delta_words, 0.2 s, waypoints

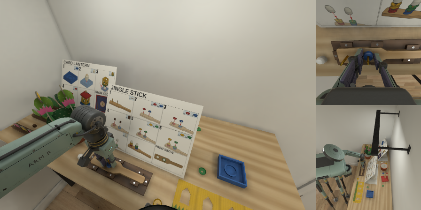R -199 501 257, 0 100 0, 91 0 -41, 29. Base. Camera 544, 0 62 78, 100 0 0

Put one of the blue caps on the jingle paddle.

R down 4 close 9 B500500500
